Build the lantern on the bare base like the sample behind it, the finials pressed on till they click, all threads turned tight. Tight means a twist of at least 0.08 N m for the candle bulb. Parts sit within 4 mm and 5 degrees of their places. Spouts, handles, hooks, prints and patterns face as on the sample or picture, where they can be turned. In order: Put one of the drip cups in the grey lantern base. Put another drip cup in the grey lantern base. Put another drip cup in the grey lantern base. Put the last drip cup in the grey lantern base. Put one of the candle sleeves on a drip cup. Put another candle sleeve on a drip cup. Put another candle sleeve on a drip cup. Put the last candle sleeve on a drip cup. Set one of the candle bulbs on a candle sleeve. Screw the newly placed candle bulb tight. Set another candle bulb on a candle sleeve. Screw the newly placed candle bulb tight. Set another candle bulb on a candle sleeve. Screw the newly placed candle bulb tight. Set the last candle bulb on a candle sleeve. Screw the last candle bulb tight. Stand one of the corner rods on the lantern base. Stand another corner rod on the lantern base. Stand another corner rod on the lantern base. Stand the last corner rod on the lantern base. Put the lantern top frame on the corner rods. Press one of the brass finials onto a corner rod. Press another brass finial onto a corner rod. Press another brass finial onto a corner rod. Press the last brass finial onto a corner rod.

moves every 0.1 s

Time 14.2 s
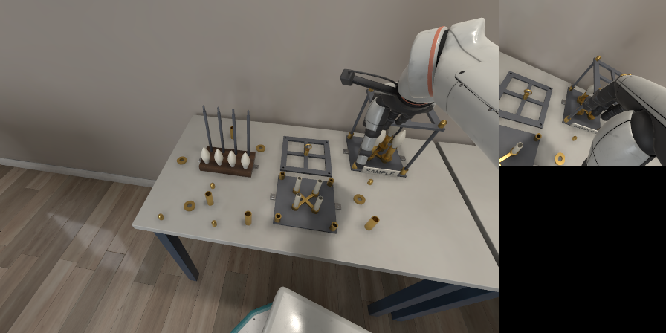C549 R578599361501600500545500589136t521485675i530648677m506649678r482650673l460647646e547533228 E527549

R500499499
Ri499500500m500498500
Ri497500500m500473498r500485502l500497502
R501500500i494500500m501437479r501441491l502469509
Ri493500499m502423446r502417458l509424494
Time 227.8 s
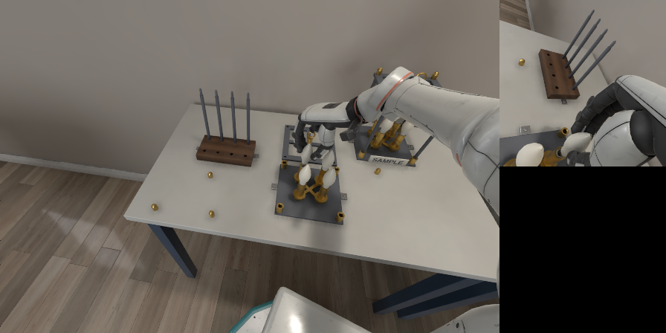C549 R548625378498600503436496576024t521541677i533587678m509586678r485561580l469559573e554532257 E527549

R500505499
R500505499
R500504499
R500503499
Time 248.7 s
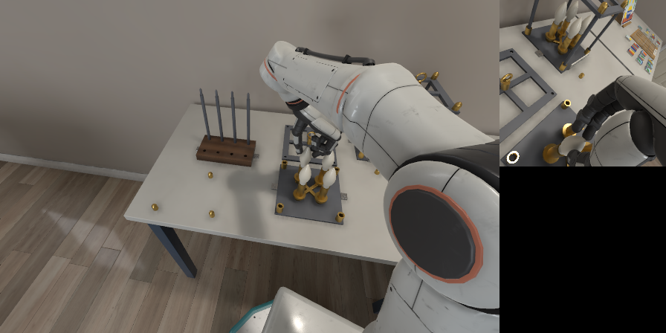C549 R548625378491600498598509515027t521543676i534591678m508590678r486557594l469555584e544536273 E527549

R499498498501453500500
R500499499502452500500
R500499499502454500500
R500498498502459500500
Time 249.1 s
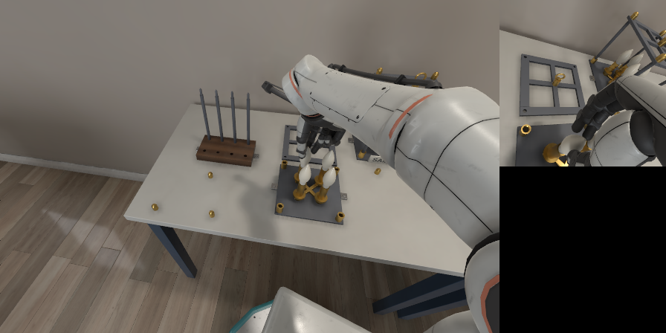C549 R548625378495600493566509575027t521543676i534591678m508590678r486557594l469555584e549532257 E527549

R501498498502463500500
R501498499501466501500
R501499499501470501500
R501499499501472501500
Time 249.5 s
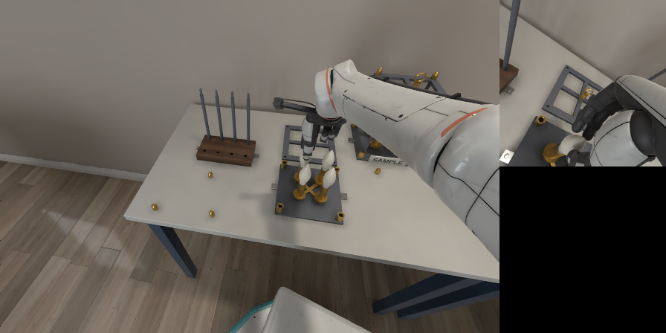C549 R548625378499600491522509597027t521543676i534591678m508590678r486557594l469555584e551532251 E527549

R501499499501473501500
R501498500502474501500
R501499499501475501500
R501499499501475501500
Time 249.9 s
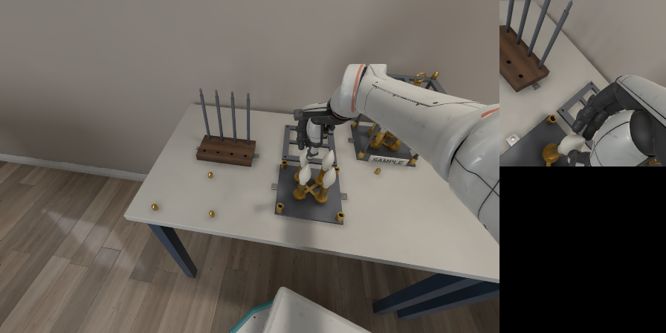C549 R548625378503600492484508598027t521543676i534591678m508590678r486557594l469555584e551532251 E527549

R500499499500473501500
R500499499500472501500
R501499500500476501500
R501499500500487501500
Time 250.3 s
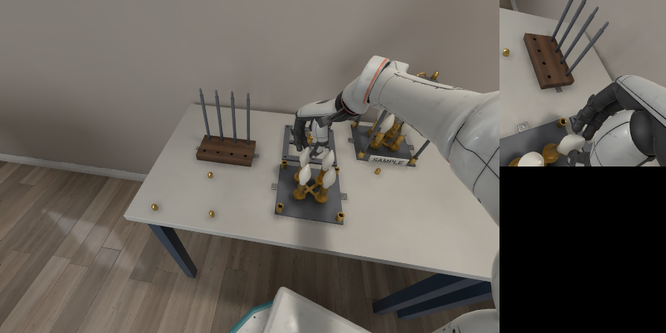C549 R548625378506600493452509587027t521543676i534591678m508590678r486557594l469555584e553532257 E527549

R500499499
hold
hold
R501500499t500503500i500496500m501495499
R501501499t500504500i500495500m501494499
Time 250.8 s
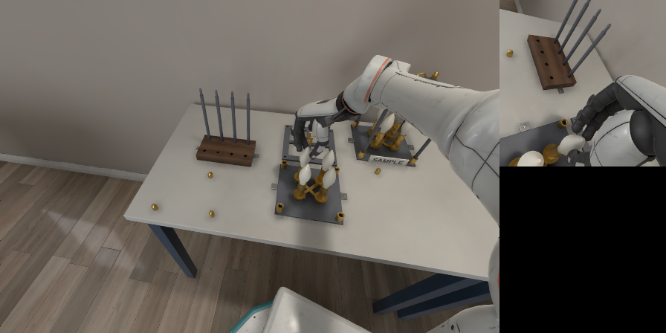C549 R548625378505600493449509586023t521544676i534589678m509588678r486557594l469555584e553532258 E527549

R500501499i500495500
Rt500503500i500495500m500496500
Rt500503500i500495500m500501500
R501500498500502500500t500503500i500495500
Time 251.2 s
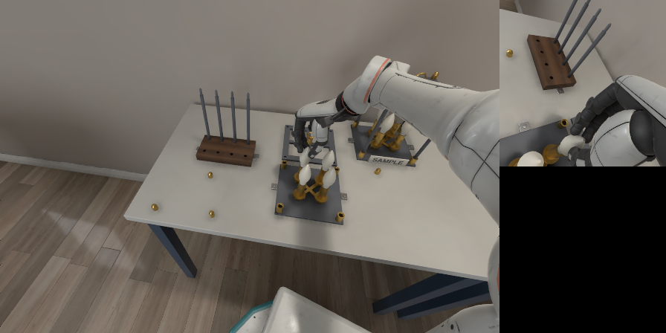C549 R548625378505600493449508586016t521548676i534584678m509585678r486557594l469555584e553532258 E527549

R501500498500512500500t500500501i500500499
R501499499500522500500t501504499i499496498m499496499r500500499
R501500499501527500500t501510497i498494498m499493498r500500496l501501496
R501499499501527500500t502514495i498491498m499491497
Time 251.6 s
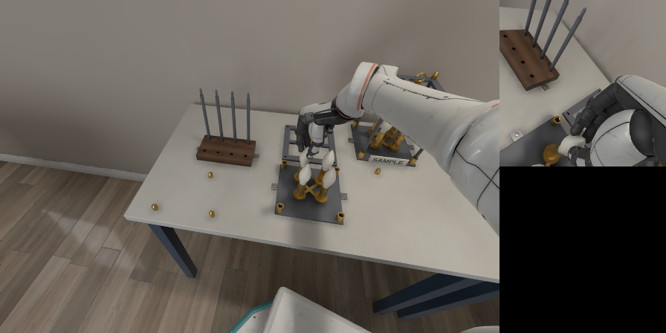C549 R548625378501600492480508598014t521549676i534583678m508585678r486557592l470556582e552532253 E527549

R500499498500525499500r500500496
R500499499500525499500r500500496l501501497
R500499498500525500500r500500496l501501497
R500500498500526500500r500501496l501501497
